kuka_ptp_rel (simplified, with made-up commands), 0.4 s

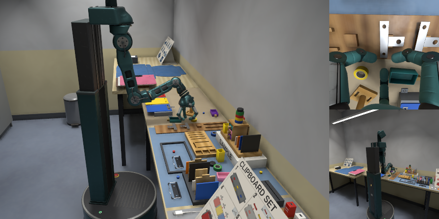R joints -15 3 112 -24 -79 -155, 450 36 843, 3 -11 -99, -96 26 -6, 33, tips 0 -25 136, 21 12 136, -21 12 137. Torso joints 691. Base. Camera 461 -1475 1569, -9 91 -40, 99 10 1

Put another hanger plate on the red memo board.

PTP_REL {A1 0.13, A2 -0.73, A3 -3.10, A4 -0.60, A5 3.43, A6 1.99}
SET_base({forward 0.0, left 0.0, turn_left -0.06})
